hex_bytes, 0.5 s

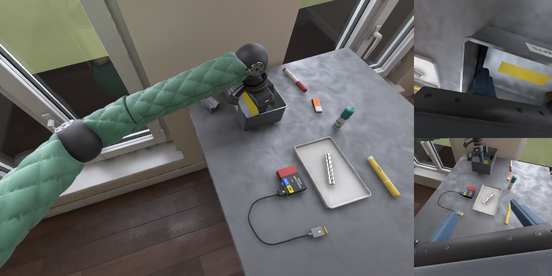R 399 359 52, -43 58 69, 73 -22 64, 110. L 152 562 433, 29 95 -8, -29 17 94, 0. Camera 604, -5 85 52, 100 6 0

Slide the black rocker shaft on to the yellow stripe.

80180080180080080000081F792871800800800FFF
